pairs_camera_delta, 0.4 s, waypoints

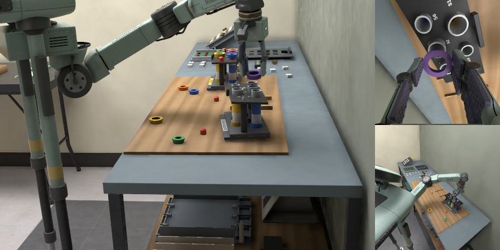R 191 -162 1483, 11 89 45, -90 -10 42, 44. Base. Camera 502, -5 -95 -31

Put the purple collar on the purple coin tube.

position x=-2 y=+17 z=-3 grip=-9 | base forward=+0 left=+0 turn_left=+0.0
